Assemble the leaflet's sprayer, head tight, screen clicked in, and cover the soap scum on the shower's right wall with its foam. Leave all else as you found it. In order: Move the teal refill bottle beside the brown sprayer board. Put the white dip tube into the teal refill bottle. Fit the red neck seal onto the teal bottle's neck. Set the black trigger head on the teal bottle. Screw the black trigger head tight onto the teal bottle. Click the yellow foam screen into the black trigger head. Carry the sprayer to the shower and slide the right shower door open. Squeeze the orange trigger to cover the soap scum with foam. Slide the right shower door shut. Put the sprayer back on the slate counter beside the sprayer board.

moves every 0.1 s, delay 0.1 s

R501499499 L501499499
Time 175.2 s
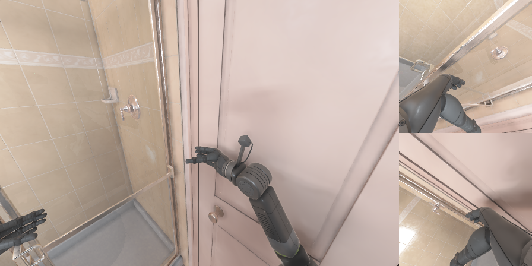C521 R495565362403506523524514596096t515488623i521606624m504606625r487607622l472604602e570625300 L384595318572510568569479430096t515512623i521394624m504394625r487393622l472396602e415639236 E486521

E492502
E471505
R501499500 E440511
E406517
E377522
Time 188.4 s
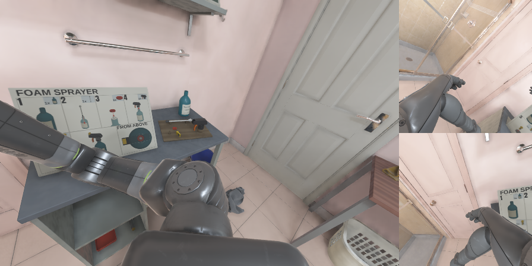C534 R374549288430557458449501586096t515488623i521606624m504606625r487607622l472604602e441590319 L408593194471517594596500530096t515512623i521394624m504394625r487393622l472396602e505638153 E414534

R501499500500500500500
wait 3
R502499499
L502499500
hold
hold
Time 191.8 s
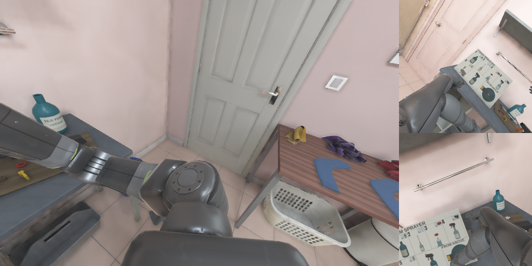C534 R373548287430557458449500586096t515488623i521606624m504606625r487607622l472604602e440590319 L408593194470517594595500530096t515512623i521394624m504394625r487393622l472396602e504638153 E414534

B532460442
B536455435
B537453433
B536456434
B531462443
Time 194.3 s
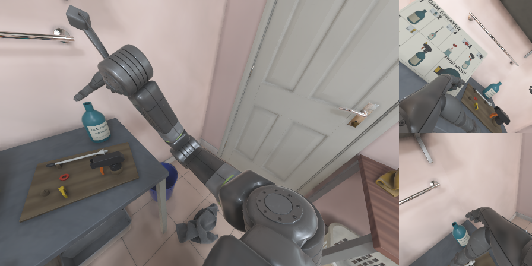C538 R439547355419557512515500599096t515488623i521606624m504606625r487607622l472604602e510589336 L406592261537518591593500462096t515512623i521394624m504394625r487393622l472396602e454637167 E453531

E624491
E595493
E560496
hold
hold
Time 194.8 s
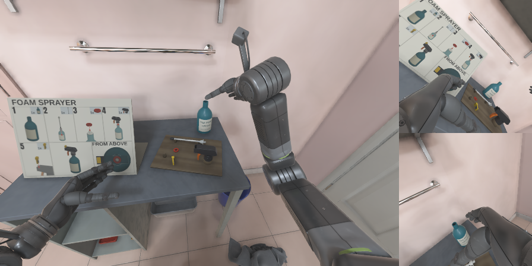C539 R522547367441557557570500572096t515488623i521606624m504606625r487607622l472604602e569589310 L440592309583518553553500416096t515512623i521394624m504394625r487393622l472396602e426636205 E489529

hold
hold
hold
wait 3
Ri501500500m501500500r500484501l500495502
Ri502500500r500456492l502471507
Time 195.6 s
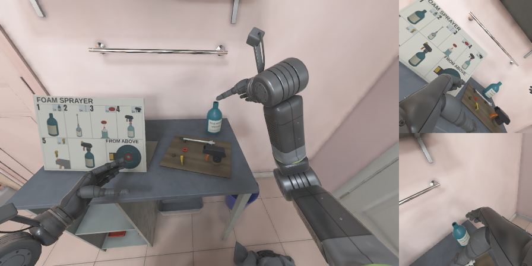C539 R528547366444557559573500569096t515488623i521606624m504606625r487606622l472604602e573589307 L444592312585518549550500413096t515512623i521394624m504394625r487393622l472396602e425636208 E491529

Ri502500500m502500500r502439465l506443491
Rr503455448l507443463
Rl504470455
Rl500494469
Rl500500491
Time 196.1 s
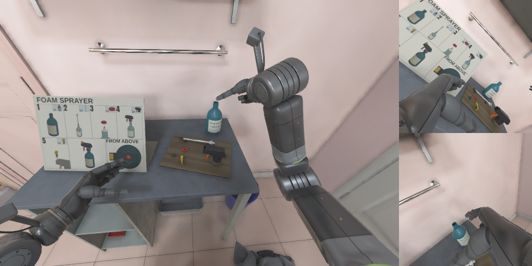C539 R528547366444557559573500569096t515488623i523606624m506606625r490540571l478538567e573589307 L444592312585518549550500413096t515512623i521394624m504394625r487393622l472396602e425636208 E491529

Rt500501500i500495501m500498500r500501496l501500496
R500500503t500507501i500490501m500493500
R499502508t500511501i500486501m500488500r500500497
R498505518t500515501i501488500m500488500
R497507528t500512500i501489500m500488500
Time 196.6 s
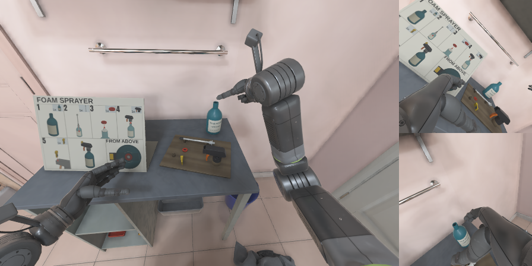C539 R527548369444557559573500569082t515497624i523592626m506597625r490540566l479539560e572589307 L444592312585518549550500413096t515512623i521394624m504394625r487393622l472396602e425636208 E491529

R496510539t500512500i500489500m500488500
R495512546t500512500i500490500m500488500
R494513550t500506500i500495500m500494500e492495504
R495514550t500504500i500497500m500495500e491492505
R495515548501501500500t500498500i500499500m500499500e489492505
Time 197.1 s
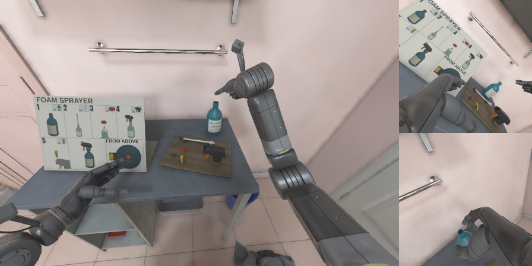C539 R525554391444558559573501569051t515513624i524578626m506581625r490540566l479539560e569588308 L444592312585518549550500413096t515512623i521394624m504394625r487393622l472396602e425636208 E491529

R495517544t500506499i500496499m500496499r500500499l500501499
R496522534t500501500i500499500m500499500r499500500
R498526521t500504500i500498500m500498500r500501500
R499524510t500500501i500502500r500500501l500500501
R500517503
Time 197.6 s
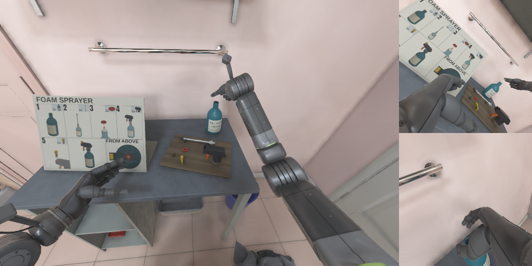C539 R523566409444558559573500568045t515517624i524576625m506577625r490540566l479540559e564586309 L444592311585518549550500413096t515512623i521394624m504394625r487393622l472396602e425636208 E491529

R501507499t500499500
R501502499
Rm500501500
R500499499
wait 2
R500502499
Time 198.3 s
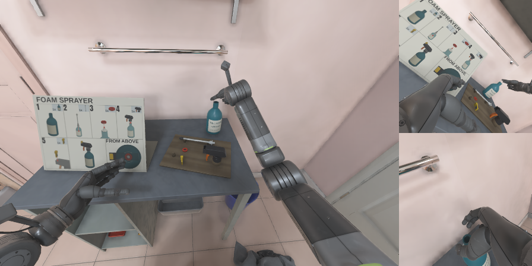C539 R523570410444557560573500568047t515516624i524577625m506578625r490540566l479539560e564589308 L444592311585518549550500413096t515512623i521394624m504394625r487393622l472396602e425636208 E491529

R500506500
R501511500
R501513500
R501515500
R500515500
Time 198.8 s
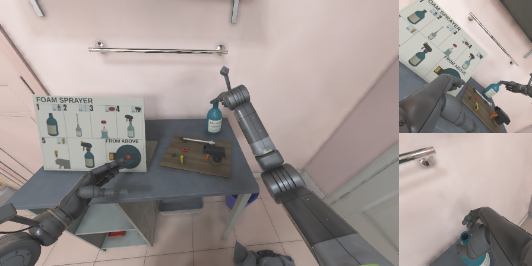C539 R523575410444557560573500568047t515516624i524577625m506578625r490540566l479539560e564592307 L444592311585518549550500413096t515512623i521394624m504394625r487393622l472396602e425636208 E491529

R500513499
R500509499
R501503499
Re504499500
hold
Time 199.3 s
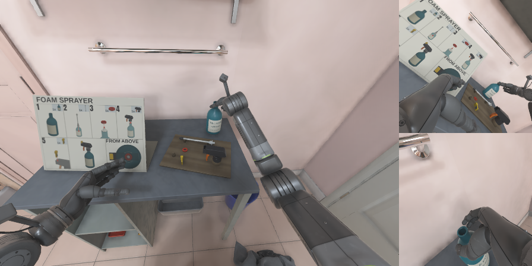C539 R523580410444557560573500568047t515516624i524577625m506578625r490540566l479539560e565595306 L444591311585518549550500413096t515512623i521394624m504394625r487393622l472396602e425636208 E491529

R500498499
Rt500503500i500498500m500497500
Rt500505500i500495500m500495500
Rt500505500
Rt500505500i500496500m500495500
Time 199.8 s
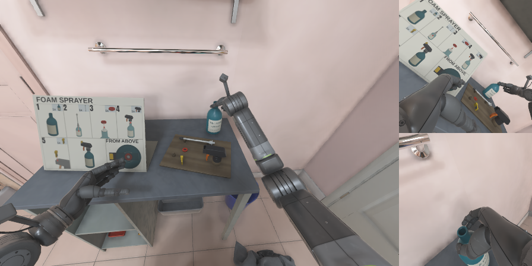C539 R523580410444557560573500568040t515519625i524574625m506574625r490540566l479539560e565595306 L444591311585518549550500413096t515512623i521394624m504394625r487393622l472396602e425636208 E491529

Rt500504500i500496500m500495500
Rt500504500i500496500m500495500
Rt500504500i500496500m500495500
Rt500505500i500496500m500495500
Rt500505500i500496500m500498500
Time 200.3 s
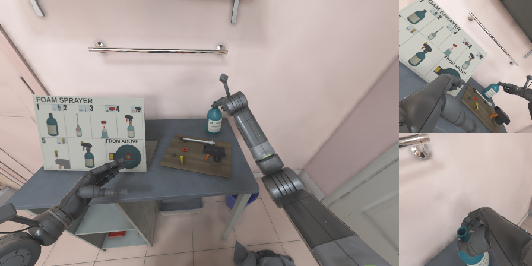C539 R523580410444557560573500568027t515525625i524568625m506567625r490540566l479539560e565595306 L444591311585518549550500413096t515512623i521394624m504394625r487393622l472396602e425636208 E491529

Rt500505500i500496500m500501500
Rt500500499i500496500
Rt500506498i499498499m500495498r500500499l500500499
Rt501517495i499493498m500489497r500500497l500500498
Rt502521494i498491497m500488496l501500497
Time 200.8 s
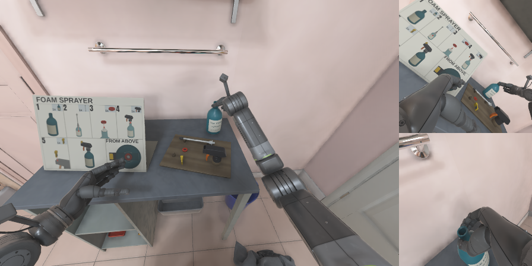C539 R523580410444557560573500568023t515528624i524565625m506567625r490540566l478539559e565595306 L444591311585518549550500413096t515512623i521394624m504394625r487393622l472396602e425636208 E491529

Rr500500497
Rr500500497l501501497
Rt502520494r500500497
Rr500500497l500500498
Rr500500497l500500498
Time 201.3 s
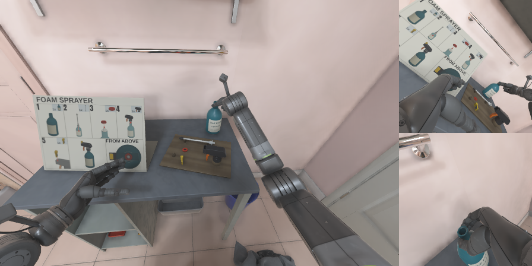C539 R523580410444557560573500568021t515530624i523565625m507566625r490540561l479540555e565595306 L444591311585518549550500413096t515512623i521394624m504394625r487393622l472396602e425636208 E491529

hold
Ri499491497r500501498l500501498
R501499499t502522492i499489497m499487495r500501498l500501498
R501494499t502525491i499488496m499486494
R501488499t502527490i498487496m499485494r500501499l500501499
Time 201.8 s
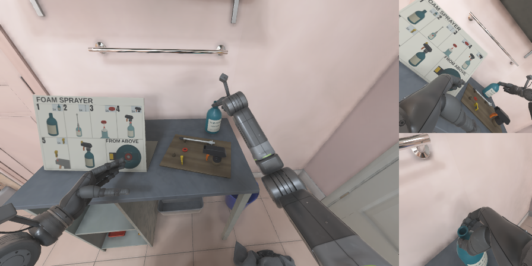C539 R523580410444557560573500568020t516530624i524564625m506566625r490541557l478541552e565594306 L444592311585518549550500413096t515512623i521394624m504394625r487393622l472396602e425636208 E491529

R500475499l500501499
R499462497i498488496r499501499
R495456490501498500500
R489460483501496500500
R479473473500494500500t505527490r500502499
